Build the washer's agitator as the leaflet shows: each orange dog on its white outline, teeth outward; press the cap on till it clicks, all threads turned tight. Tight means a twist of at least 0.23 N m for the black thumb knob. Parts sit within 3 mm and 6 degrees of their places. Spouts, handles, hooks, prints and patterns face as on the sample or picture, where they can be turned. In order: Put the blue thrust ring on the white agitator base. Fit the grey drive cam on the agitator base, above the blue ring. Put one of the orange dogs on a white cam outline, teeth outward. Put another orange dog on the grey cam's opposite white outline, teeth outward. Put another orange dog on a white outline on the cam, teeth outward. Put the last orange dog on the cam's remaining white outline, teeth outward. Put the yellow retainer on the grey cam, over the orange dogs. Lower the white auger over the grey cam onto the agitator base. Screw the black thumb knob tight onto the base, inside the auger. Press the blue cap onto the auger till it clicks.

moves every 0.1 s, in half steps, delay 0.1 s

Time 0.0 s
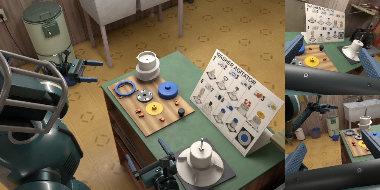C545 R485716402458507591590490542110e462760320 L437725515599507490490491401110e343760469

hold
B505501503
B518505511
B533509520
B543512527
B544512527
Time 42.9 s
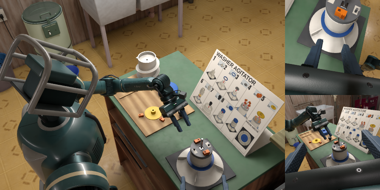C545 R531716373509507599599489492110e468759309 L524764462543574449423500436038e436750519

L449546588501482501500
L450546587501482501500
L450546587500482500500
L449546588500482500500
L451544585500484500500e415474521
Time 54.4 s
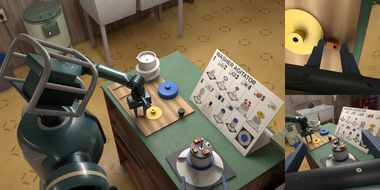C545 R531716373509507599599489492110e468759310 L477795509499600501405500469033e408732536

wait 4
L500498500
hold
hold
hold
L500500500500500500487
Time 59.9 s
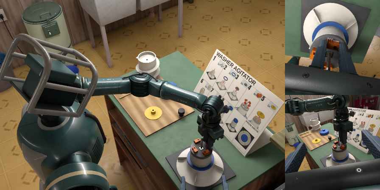C545 R531716373509507599599489492110e468759310 L548761437499600500544500410023e484711475

L500502500499500499500
hold
hold
L500500500500500500510
L500500500500500500509
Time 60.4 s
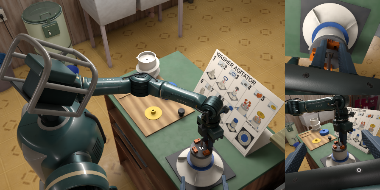C545 R531716373509507599599489492110e468759310 L548762437500600499544499410026e484712476

hold
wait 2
L500490500
L500476500
L500454500
L497434503
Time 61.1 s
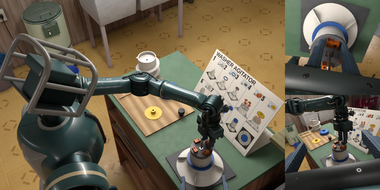C545 R531716373509507599599489492110e468759310 L548758437500600499544499410032e484709476

L492418512500502497500
L482420527501506493500
L466460547503510487500
L454506564503514481500
L447538576502516480500
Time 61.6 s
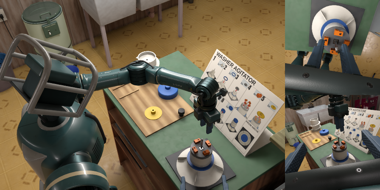C545 R531716372509507599599489492110e468759310 L542742444508600501538498408032e480705493

L442546577502518480500
L441546576503518479500
L442544574503518479500
L444546576503518479500
L442546577503518479500
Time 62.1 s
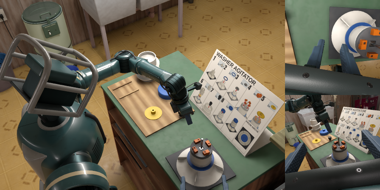C545 R531716373509507599599489492110e468759310 L527754465528596500522494403032e459715521

L441544576503518479500
L442544574503518479500
L444544576503516479500
L442544577503516479500
L442542577503518479500
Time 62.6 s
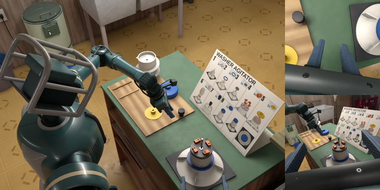C545 R531716373509507599599489492110e468759310 L512766486547588497505494400032e426718538

L442542574503518479500
L442542574503516479500
L442542574503516479500
L449538567502516480500
L458532556502514483500
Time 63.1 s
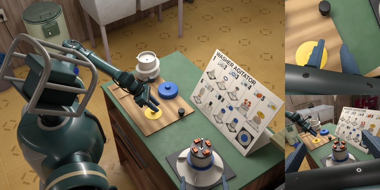C545 R531716373509507599599489492110e468759310 L496778506563577491488498401032e396710541

L470522540501510487500
L482514524501506493500
L492506512501502496500
L497502503
hold
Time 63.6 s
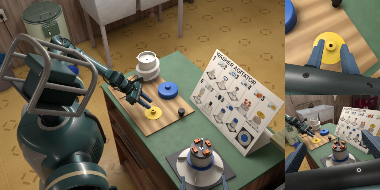C545 R531716373509507599599489492110e468759310 L490782514569572488481501402032e390706540

L500500500
L500500500500500500508
L503506500
L506512500
L508522497
L512532495499500501500
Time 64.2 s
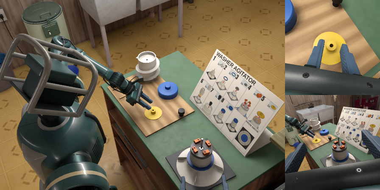C545 R531716373509507599599489492110e468759310 L491784514569572488481501402032e392708541

L511532496
L510526498
L510520498
L510520498
L507518498
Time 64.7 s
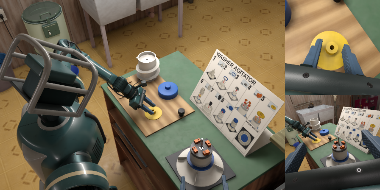C545 R531716373509507599599489492110e468759310 L494792513568572487481500402040e396713541

L506514500
L503508500
hold
hold
L500500500500500500479
hold
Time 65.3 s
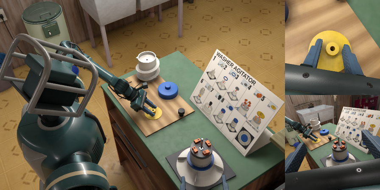C545 R531716373509507599599489492110e468759310 L495794513568572487481501402040e397714541

hold
hold
hold
L500494500
L500482500
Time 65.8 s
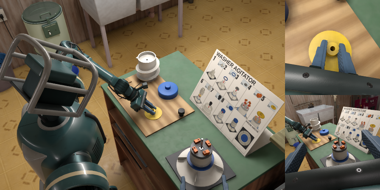C545 R531716373509507599599489492110e468759310 L495794513568572487481500402022e397714541

L501464499
L504448493
L518444471500506500500
L535444443500512500500
L545448428500514500500
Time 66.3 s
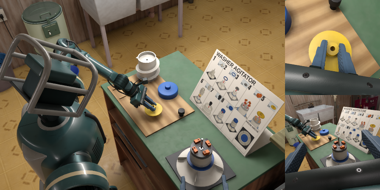C545 R531716373509507599599489492110e468759310 L497782509568572485478500402022e398712541

L546448423500516500500e554514502
L546448421500516500500
L548446422500516500500
L548448422500516500500
L548448422500516500500
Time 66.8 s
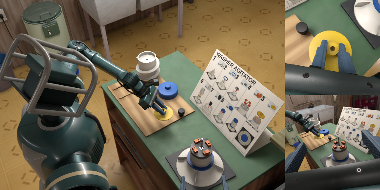C545 R531716373509507599599489492110e468759310 L510768488565572476464500407022e414716541

L548448422499516499500
L546448423499516499500e584498481
L545446422500516500500
L546446423500514500500
L545448422500514500500
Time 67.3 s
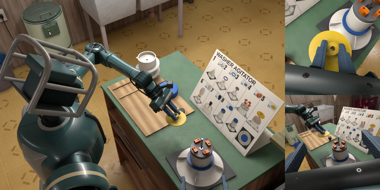C545 R531716373509507599599489492110e468759309 L523754466560572466451500413022e437716535

L545448422499516499500
L546448423499516499500
L546448423500516500500
L548450422500516500500
L545456422500516500500
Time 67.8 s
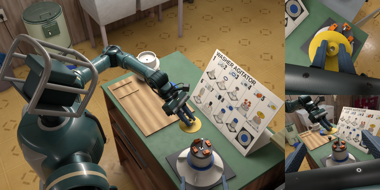C545 R531716373509507599599489492110e468759309 L535740445554572457439500421022e458713522

L536488438500512500500
L526522456500508497500
L514536478e512512484
L505528494499502499500
R500500500 L500514500
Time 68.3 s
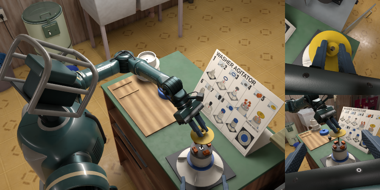C545 R531716373509507599599489492110e468759310 L543741433551572453432500426022e466713515

hold
L500502500
hold
hold
L500504500501500501500
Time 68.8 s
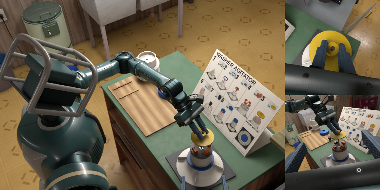C545 R531716373509507599599490492110e468759310 L543742433551572452432500427022e466714515

L500510500
L500516500
L500520500
L500526500
L500532500
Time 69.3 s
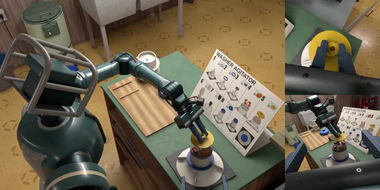C545 R531716373509507599599489492110e468759310 L543747433550572453432500427022e465716514

L500540500
L500542500
L500534500
L500524500
L500512500
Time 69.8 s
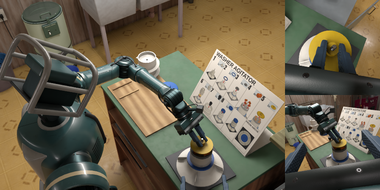C545 R531716373509507599599489492110e468759310 L543756433551572453432500427022e464721514

hold
hold
hold
L500500500500500500540
L500500500500500500540
L500500500500500500540
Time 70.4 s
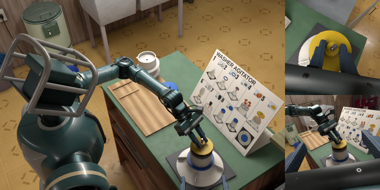C545 R531716373509507599599489492110e468759310 L543757433551572453432500427036e464721514

L500500500500500500540
L500500500500500500540
L500500500500500500540
L500500500500500500540
L500500500500500500538
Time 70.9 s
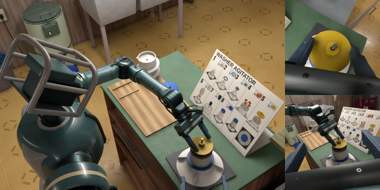C545 R531716373509507599599489492110e468759310 L543757433551572453432500427081e464721514

hold
hold
hold
hold
hold
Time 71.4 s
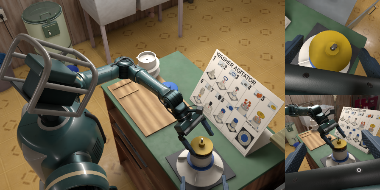C545 R531716373509507599599489492110e468759310 L543757433551572453432500427110e464721514

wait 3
L500498500
L499492501
L496482504
L491468513500496500500
L487454523500492500500
L484464542500482500500
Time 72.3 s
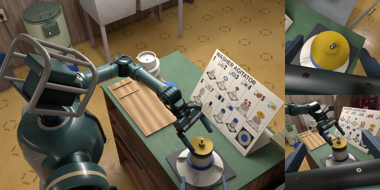C545 R531716373509507599599489492110e468759310 L541750436552572454434500425110e463718517

L484486558500472500500
L483500568500464500500
L483504570500462500500e464498532
L482504569500464500500e465492531
L483502570500464500500e466496526
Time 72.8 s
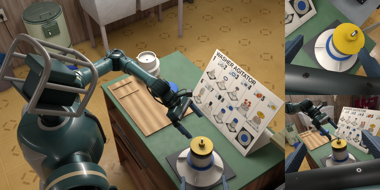C545 R531716373509507599599489492110e468759310 L536749453564572472460500408110e453717526

L483502570500464500500
L482504569500462500500
L482504569501462501500
L480504571501464501500
L480504571500464500500
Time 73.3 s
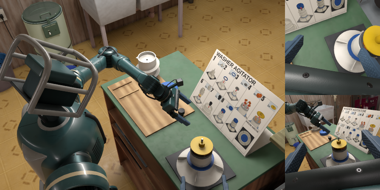C545 R531716373509507599599489492110e468759309 L531750472569572496494500400110e444718531

L479502572500464500500
L479502569500462500500e474494514
L479504569500462500500e475494513
L479504569501464501500e475498513
L477504571501464501500e478498510
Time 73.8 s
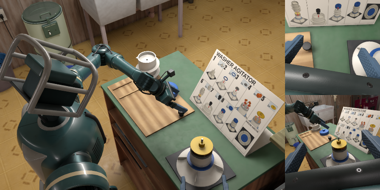C545 R531716373509507599599489492110e468759310 L525750491567572519528500404110e437717535

L478502571500462500500e478498510
L477502571500462500500e478498510
L476504570500464500500e479496508
L476504570501464501500
L476504570501462501500
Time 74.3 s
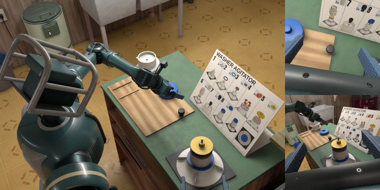C545 R531716373509507599599489492110e468759310 L518751510556572541559500419110e431716537

L474502568500462500500
L474502568500464500500
L475502568500464500500
L474504568500462500500
L473504567501462501500
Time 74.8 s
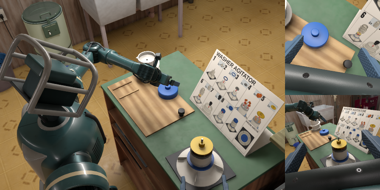C545 R531716373509507599599489492110e468759309 L511752529539572557583499444110e427716538

L473502567501464501500
L473502567500464500500
L473502567500462500500e495492503
L474504565500464500500
L473502564500464500500
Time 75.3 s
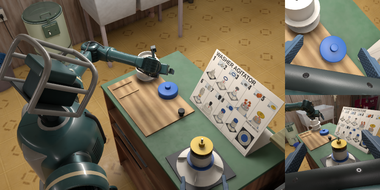C545 R531716373509507599599490492110e468759309 L504753547517572567597500476110e426715539

L473502564500464500500
L473502564500462500500
L473502564500462500500
L471504563501464501500
L473502561503464500500
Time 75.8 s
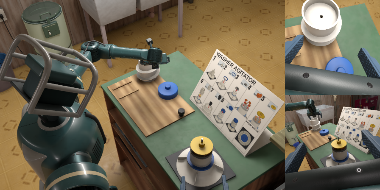C545 R531716373509507599599489492110e468759309 L496753564493572569599500510110e426715539

L474502563501464499500
L475502561500464500500
L476502554500468500500
L480502544500474500500
L485502532500482500500
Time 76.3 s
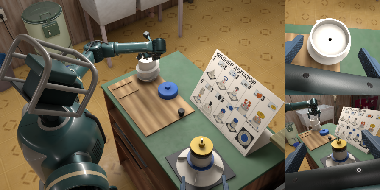C545 R531716373509507599599489492110e468759309 L490754579473572563592500540110e430715538

L491500519500488500500e508488499
L496500510
hold
L500500500
hold
hold
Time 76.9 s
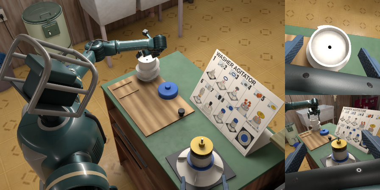C545 R531716373509507599599489492110e468759309 L488754581469573562589500545110e431714538

L499504501
L499512504
L496520507501498501500
L496524507
L496524507
L496522507
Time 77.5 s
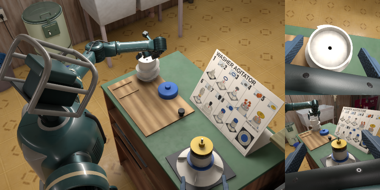C545 R531716373509507599599489492110e468759309 L488758583468572562589500546110e431716538

L496520507
L496520507
L496518507
L498516506
L497510503
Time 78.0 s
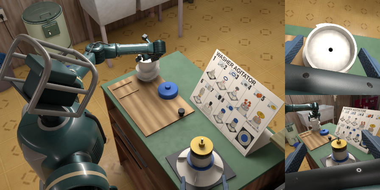C545 R531716373509507599599489492110e468759309 L487764585468572562589500546110e431717537

hold
L500500500
hold
L500500500501500499482
hold
L501500501500500500500
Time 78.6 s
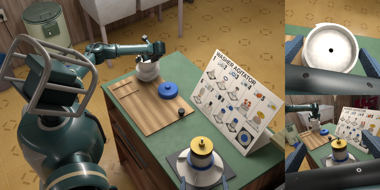C545 R531716373509507599599489492110e468759309 L486765585469572562589499546103e430717537

hold
hold
L500492500
L500480500500502500504
L501460496500504500500
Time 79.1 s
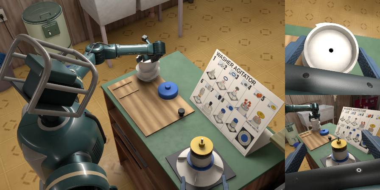C545 R531716373509507599599489492110e468759309 L487764585469572562589500545099e430717538

L505446488500508500500
L513452477500518500500
L519468463501530499500
L523478456501536499500
L524482455500538500500
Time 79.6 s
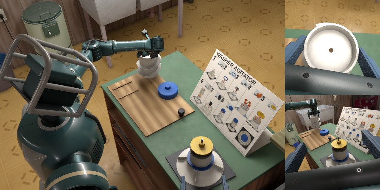C545 R531716373509507599599489492110e468759309 L490753579481572567596499529099e425713540

L525482453501538501500
L525482453501538501500
L525480453501536499500
L525480453501538499500
L524480452500538500500
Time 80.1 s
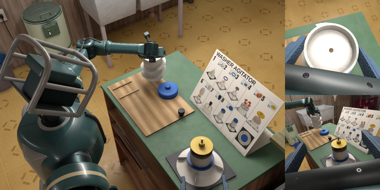C545 R531716373509507599599489492110e468759309 L497748567505571570600498494099e419712541

L525482450500538500500
L525482450500536500500
L524482452501536499500
L524480449501538499500
L524480449500538500500
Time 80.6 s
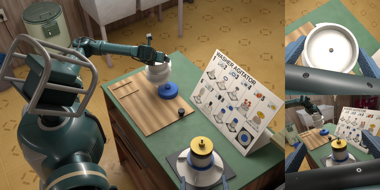C545 R531716373509507599599489492110e468759309 L504743554530570565592498460099e416710542

L524480449500538500500
L524480449501538499500
L522482448501538499500e494490500
L522480448500538500500e493488502
L522480448500538500500e497492500
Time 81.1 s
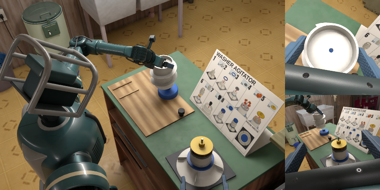C545 R531716373509507599599489492110e468759309 L510739540551570551571499430099e414708542

L524480446501538499500e500492500
L522482448501538499500e500494500
L521482446500538500500
L521482446500538500500
L522480445501538499500
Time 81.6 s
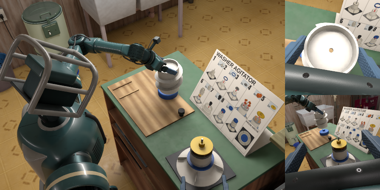C545 R531716373509507599599490492110e468759309 L516734525565570530542499409099e414707542

L521480446500536497500
L518480446499536499500
L518480446500538500500
L519480445501538499500
L519482445501538499500
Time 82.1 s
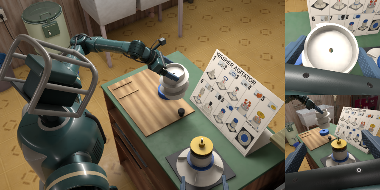C545 R531716373509507599599489492110e468759309 L522728511572569505508499400099e418707542

L518482446499538499500
L516480445499538499500
L516480445501538499500
L515480444501538499500
L515480447499536499500
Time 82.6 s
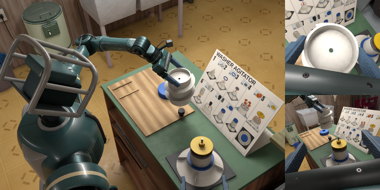C545 R531716373509507599599489492110e468759309 L526724496570568480473499404099e425707540

L515480447499536499500e535496491
L515480447500538497500e540496488
L514482445500538497500e542500486
L512482447500538500500e547500483
L512480447500538500500
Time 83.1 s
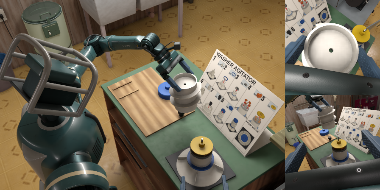C545 R531716373509507599599490492110e468759310 L530719481559567456441499419099e436707537

L512480447499538499500
L514482448499536499500
L512482450500536497500
L511480448500538497500
L511480448499538499500
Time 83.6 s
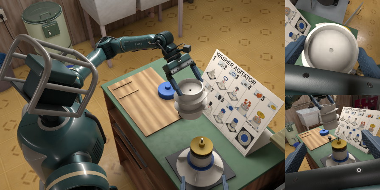C545 R531716373509507599599489492110e468759309 L534714467541567438417499445099e450707529

L511480448500538500500
L512480450500538500500
L511480451499536499500
L511482451499536499500
L510482450499538499500
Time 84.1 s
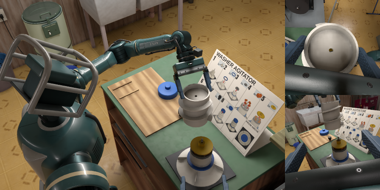C545 R531716373509507599599489492110e468759309 L537709453517566427403500477099e466704516

L510484450499538499500
L511490451500536497500
L511500454501536499500
L510520455500534500500
L509544460500532500500
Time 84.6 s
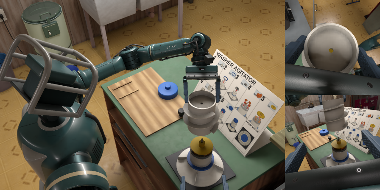C545 R531716373509507599599489492110e468759309 L540707440491566425401500513099e478698496

L507562474499522499500
L504570490
L500558500
L500536503500500500500
L500516500
